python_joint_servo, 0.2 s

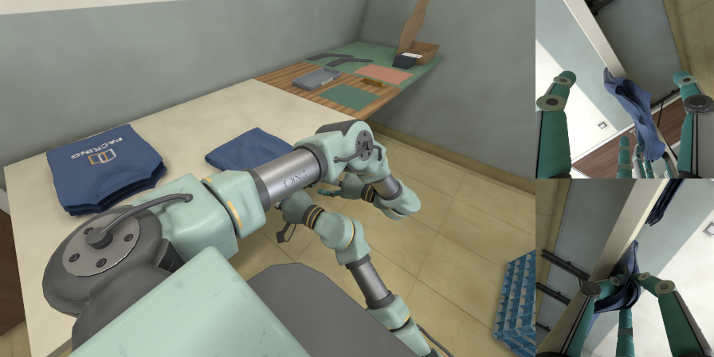R joints 37 -8 -63 88 -125 41 137, 368 345 827, -1 99 -17, 0 17 99, 8, tips 0 -6 148, 11 10 148, -12 9 148. L joints 90 -3 -148 61 -151 140 -83, 562 284 805, -1 98 -21, 1 -21 -98, 142, tips 0 82 147, 70 -41 147, -71 -41 147. Torso joints 248. Base. Head 45 45. Camera 84 58 1286, 50 50 -71, 71 -71 0
right.servo_j([0.647, -0.141, -1.105, 1.545, -2.187, 0.724, 2.391])
right.gripper.move(0.008)
right.move_thumb(0.000, -0.006, 0.148)
right.move_index(0.011, 0.010, 0.148)
right.move_middle(-0.012, 0.009, 0.148)
left.servo_j([1.579, -0.049, -2.578, 1.068, -2.637, 2.449, -1.446])
left.gripper.move(0.142)
left.move_thumb(0.000, 0.082, 0.147)
left.move_index(0.070, -0.041, 0.147)
left.move_middle(-0.071, -0.041, 0.147)
torso.move(0.248)
base.move(0.000, 0.000, 0.000)
head.move(0.784, 0.787)

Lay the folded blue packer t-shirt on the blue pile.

right.servo_j([0.647, -0.141, -1.105, 1.545, -2.186, 0.724, 2.390])
right.gripper.move(0.012)
right.move_thumb(0.000, 0.015, 0.135)
right.move_index(-0.012, -0.007, 0.131)
right.move_middle(0.011, -0.006, 0.131)
left.servo_j([1.545, -0.055, -2.580, 1.032, -2.692, 2.487, -1.483])
head.move(0.783, 0.787)
